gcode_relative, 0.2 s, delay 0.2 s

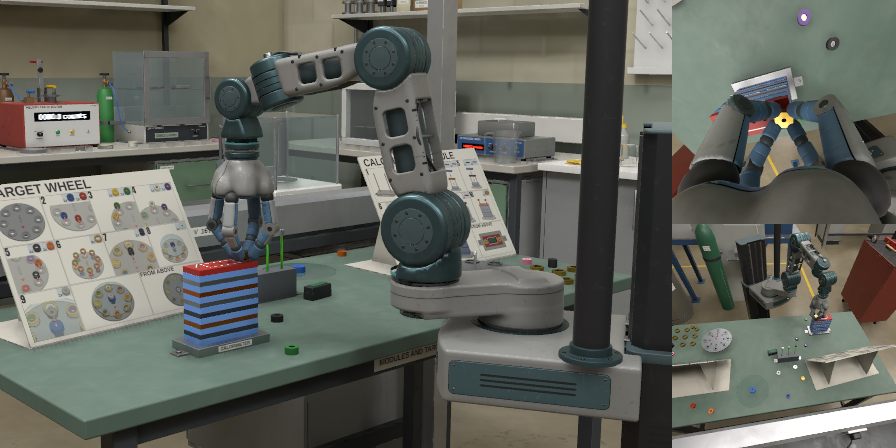R 535 27 1021, 0 0 -100, -100 1 0, 18, tips 0 -19 157, 19 0 157, 0 18 157, -19 0 157. Base. Camera -112 1550 1342, 30 -94 -16, -95 -30 1

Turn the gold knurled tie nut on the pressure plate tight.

G91 G1 X0.0 Y0.0 Z0.0 A0.0 B0.0 C4.5 S17.4
M100 (thumb) 0.0 -12.6 5.4
M100 (index) 18.1 0.0 9.3
M100 (middle) 0.0 19.2 9.9
M100 (ring) -17.6 0.0 9.3
